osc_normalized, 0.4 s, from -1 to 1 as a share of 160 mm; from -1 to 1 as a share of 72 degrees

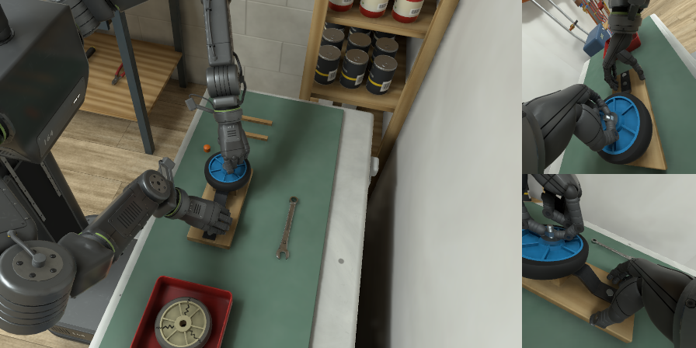R 454 -53 47, 1 37 -93, 100 -1 0, 65, tips 13 1 105, 18 78 105, 4 78 105, -11 79 101, -23 80 90. L 467 56 96, -1 1 -100, -46 89 1, 2, tips 14 -28 90, 15 -49 91, 5 -38 52, -8 -36 47, -19 -35 42. Base. Camera 636 -547 886, -9 60 -79, 98 21 5

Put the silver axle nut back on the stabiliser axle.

[0.001, 0.003, 0.000, 0.000, 0.000, 0.000, -0.61, 0.000, 0.000, 0.000, 0.000, 0.000, 0.000, 0.000, 0.000, 0.000, -0.001, -0.001, 0.007, 0.000, 0.000, 0.000, -0.009, -0.003, 0.000, 0.006, 0.004, -0.584, 1.00, 0.002, -0.002, -0.001, -0.002, -0.004, -0.004, 0.000, 0.000, 0.000, 0.000, 0.000, 0.000, 0.000, 0.000, 0.000, 0.000, 0.000, 0.000]
